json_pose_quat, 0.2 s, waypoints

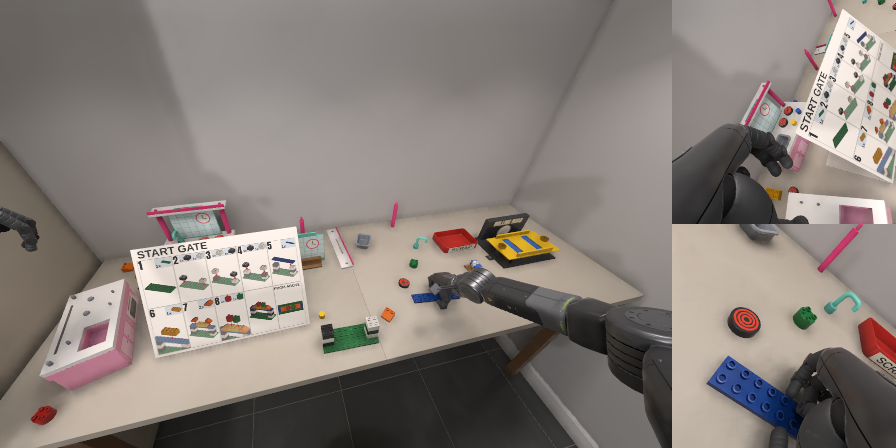R 591 -315 796, 0 0 -100, 99 15 0, 18, tips 16 23 106, 17 69 107, 6 44 75, -10 41 66, -21 39 59. L 371 612 1182, 0 0 -100, -89 45 0, 48, tips 15 -15 124, 24 -78 125, 6 -78 125, -10 -41 66, -21 -39 59. Base. Camera 79 5 1485, 80 3 -60, 3 -100 0
{"right": {"position": [0.591, -0.315, 0.796], "rotation": [0.001, 0.651, 0.759, 0.002], "gripper": 0.018, "thumb": [0.016, 0.023, 0.106], "index": [0.017, 0.069, 0.107], "middle": [0.006, 0.044, 0.075], "ring": [-0.010, 0.041, 0.066], "little": [-0.021, 0.039, 0.059]}, "left": {"position": [0.371, 0.612, 1.182], "rotation": [0.001, -0.523, 0.852, 0.000], "gripper": 0.048, "thumb": [0.015, -0.015, 0.124], "index": [0.024, -0.078, 0.125], "middle": [0.006, -0.078, 0.125], "ring": [-0.010, -0.041, 0.066], "little": [-0.021, -0.039, 0.059]}, "base": [0.000, 0.000, 0.000]}

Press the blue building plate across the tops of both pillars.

{"right": {"position": [0.590, -0.315, 0.794], "rotation": [-0.001, 0.651, 0.759, 0.000], "gripper": 0.015, "thumb": [0.017, 0.024, 0.106], "index": [0.017, 0.066, 0.107], "middle": [0.006, 0.044, 0.074], "ring": [-0.010, 0.041, 0.067]}, "left": {"position": [0.371, 0.613, 1.182], "ring": [-0.010, -0.041, 0.065]}}
